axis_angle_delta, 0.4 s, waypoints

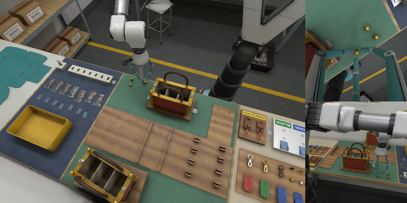R 319 -424 42, -1 0 -100, -86 -50 0, 27, tips 0 -20 200, 17 10 199, -17 10 199. Base. Camera 773 -84 740, -44 -28 -86, -49 87 -4

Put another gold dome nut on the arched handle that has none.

position: -1.1 0.3 -3.4; rotation: 0.00 -0.02 1.00 3.8; thumb: 0.0 0.0 0.0; index: -0.1 0.0 -0.1; middle: 0.0 0.0 0.0
base: 0.0 0.0 0.0
